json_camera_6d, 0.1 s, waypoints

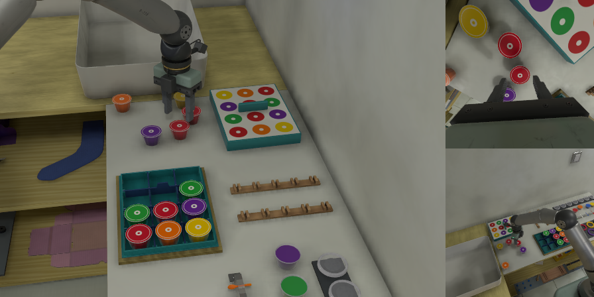R -109 -91 1397, -1 82 58, 83 33 -45, 56. Camera 843, 1 -80 -60
{"arm": {"position": [-0.109, -0.091, 1.397], "rotation": [0.554, -0.476, 0.683, 0.832, 0.326, -0.448], "gripper": 0.056}}

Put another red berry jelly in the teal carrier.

{"arm": {"position": [-0.109, -0.080, 1.404], "rotation": [0.576, -0.491, 0.654, 0.817, 0.355, -0.453], "gripper": 0.056}}
